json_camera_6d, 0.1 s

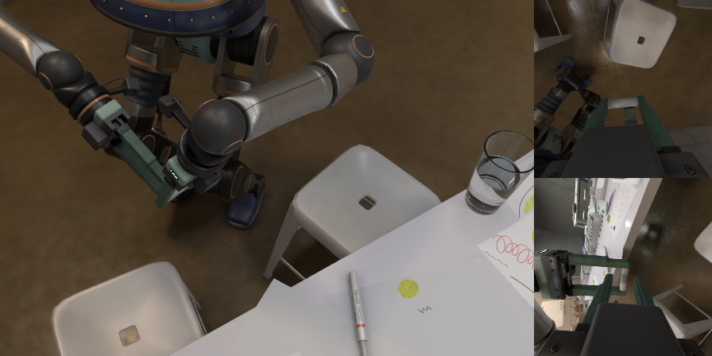R -173 4 865, 66 75 4, -42 33 85, 34. L -147 21 867, -38 37 85, -68 51 -53, 48. Camera 823, 0 -58 -82
{"right": {"position": [-0.173, 0.004, 0.865], "rotation": [-0.618, 0.579, -0.531, -0.420, 0.328, 0.846], "gripper": 0.034}, "left": {"position": [-0.147, 0.021, 0.867], "rotation": [0.625, 0.778, -0.062, -0.682, 0.507, -0.527], "gripper": 0.048}}

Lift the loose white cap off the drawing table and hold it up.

{"right": {"position": [-0.162, 0.014, 0.869], "rotation": [-0.618, 0.575, -0.536, -0.420, 0.336, 0.843], "gripper": 0.034}, "left": {"position": [-0.147, 0.022, 0.867], "rotation": [0.625, 0.778, -0.062, -0.683, 0.506, -0.527], "gripper": 0.038}}
